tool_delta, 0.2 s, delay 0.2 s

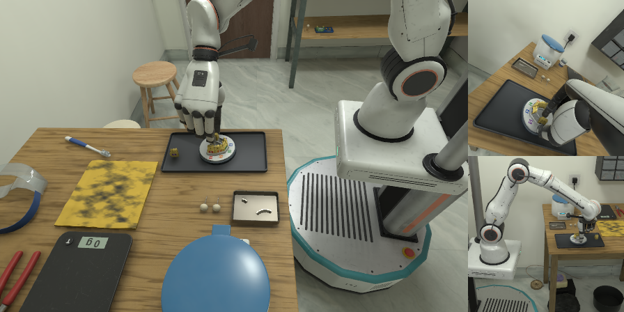R -80 480 500, 1 100 -1, -23 -1 -97, 8, tips 21 46 177, 22 87 178, 9 62 105, -14 57 94, -30 56 85. Base. Camera 528, -4 76 65, 100 5 0

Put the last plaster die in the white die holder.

R499500478500500500499t500500500i500500500m500500500r500500500l500500500 B500500500
